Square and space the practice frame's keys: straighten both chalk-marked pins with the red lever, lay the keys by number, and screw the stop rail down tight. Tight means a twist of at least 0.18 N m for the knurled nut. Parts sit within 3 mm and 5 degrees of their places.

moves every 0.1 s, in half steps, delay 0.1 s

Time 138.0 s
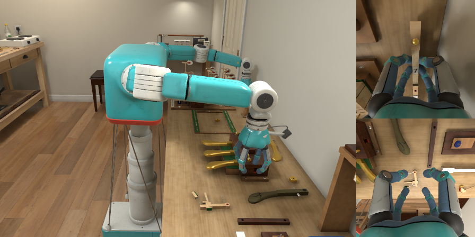C524 R556606420500600500430500429045t500470623i530500623m500529623r471500623e484548430 L609638665507600500570495571016t500514622i515500622m500485622r485500622e534572676

R523546455 L498422499
R517548462 L498420499
R512546471 L497418500r523500486
R509544479 L497418500
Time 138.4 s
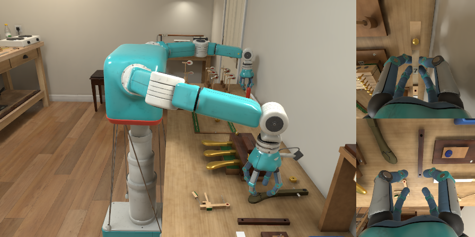C524 R562618409500600500430500429045t500470623i530500623m500529623r471500623e494555431 L609621665507600500570495571016t500514622i515500622m500485622r485500622e533562678

R506538487 L497418500
R502532491 L497418500
R500526497 L497418500
R498520499 L498418499
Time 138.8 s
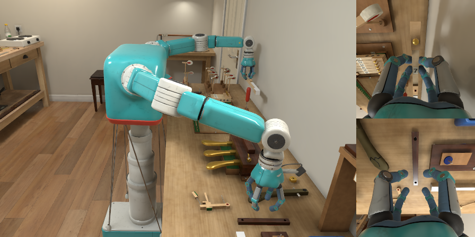C524 R563626407500600500430500429045t500470623i530500623m500529623r471500623e496558432 L608605665507600500570495571016t500514622i515500622m500485622r485500622e533556677

R498516499 L495418496500502500500t500485492i477500486m500522487r522500487
R498512499 L489420494500508500500
R499504502 L470436484500528500500
L448456469500548503500
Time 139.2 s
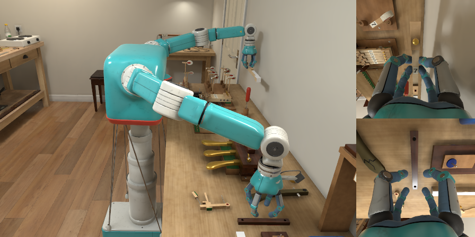C524 R563631406500600500430500429045t500470623i530500623m500529623r471500623e497560432 L607586664507600500574495567016t500514622i515500622m500485622r485500622e532546675

L433492460500562503500e463488557
L425524453500570503500
L422542454502572504500t500486492i478500487m500521487r521500487
L423546452502572504500
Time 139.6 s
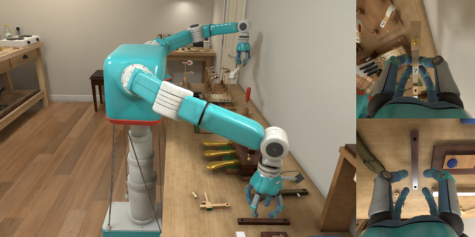C524 R563631407500600500430500429045t500470623i530500623m500529623r471500623e497560432 L594586656504600498595496531016t500514622i515500622m500485622r486500622e526545685

L423546452502572504500
L424546451502572501500
L423546452502572501500
L426548455503570502500
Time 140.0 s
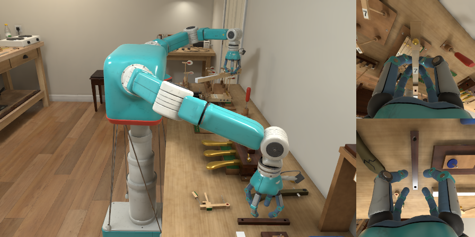C524 R563631407500600500430500429045t500470623i530500623m500529623r471500623e497560432 L577597646502600499597498476016t500514622i515500622m500485622r485500622e520549693

L437556460503560502500
R498498499 L449564468500548503500
L468562480500530503500
L485552490500514500500
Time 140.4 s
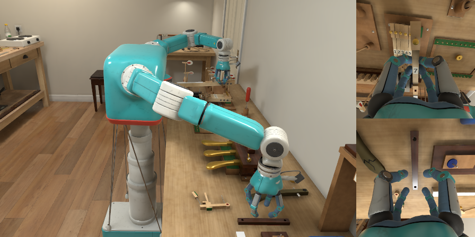C524 R563631407500600500430500429045t500470623i530500623m500529623r471500623e497560432 L562612637500600500574500433016t500514622i515500622m500485622r485500622e520556695

L494538495
L497526500e501504498
Re503496502 L499512502e503502500
L498500499500500500500e502500497
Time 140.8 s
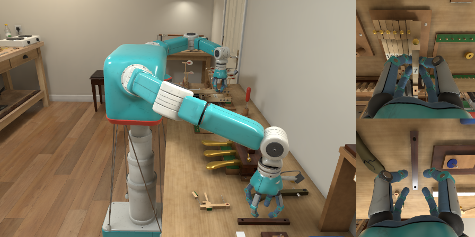C524 R563631407500600500430500429045t500470623i530500623m500529623r471500623e497561432 L561620636500600500571500430016t500514622i515500622m500485622r485500622e520558695

Le502496497
L499496502
hold
hold
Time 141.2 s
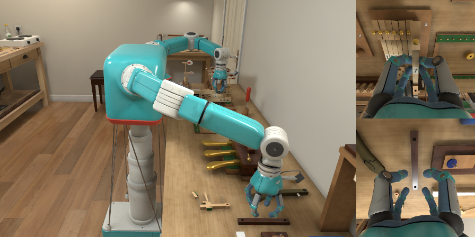C524 R563631407500600500430500429045t500470623i530500623m500529623r471500623e498560432 L561620636500600500571500430016t500514622i515500622m500485622r485500622e520558695

hold
L498498499
L498504499502500501500
L500508500500500503500
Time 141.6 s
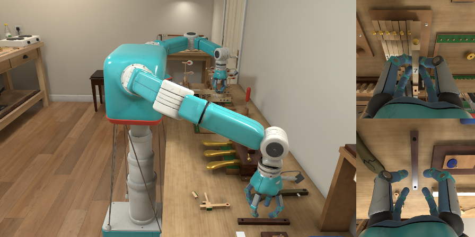C524 R563631407500600500430500429045t500470623i530500623m500529623r471500623e498560432 L561620636500600500571500430016t500514622i515500622m500485622r485500622e520558695

L501508498
L500508497
L498508499
L500508500502498501500
